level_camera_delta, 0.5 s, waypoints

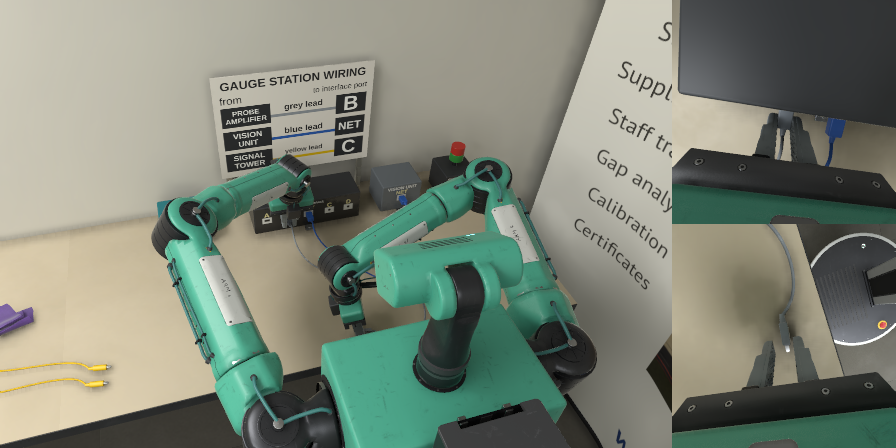R 87 1041 796, 25 97 3, 12 0 -99, 23. L -91 1018 1123, -7 97 24, 96 0 29, 16. Base. Camera 1927, 2 67 74, 100 -3 0

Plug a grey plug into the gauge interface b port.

R500508499500500500500 L500500499500500500484 B500500500
